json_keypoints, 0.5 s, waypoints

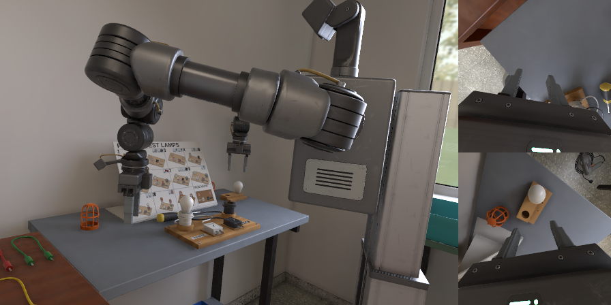R 459 -547 152, 0 1 -100, -95 -32 0, 62. L 531 158 117, 0 0 -100, 35 -94 0, 50. Base. Camera 63 834 403, 30 -95 -12, -95 -31 9
{"right": {"points": [458.8, -548.0, 271.8, 497.3, -533.4, 151.9, 420.0, -559.9, 151.7]}, "left": {"points": [530.7, 158.3, 236.6, 543.2, 125.5, 116.6, 518.9, 191.2, 116.6]}, "base": [0.0, 0.0, 0.000]}

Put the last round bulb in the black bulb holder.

{"right": {"points": [457.3, -600.1, 225.6, 490.9, -576.5, 105.7, 423.8, -623.0, 105.5]}, "left": {"points": [531.2, 158.6, 236.5, 542.7, 126.0, 116.4, 518.9, 191.9, 116.6]}, "base": [0.0, 0.0, 0.001]}
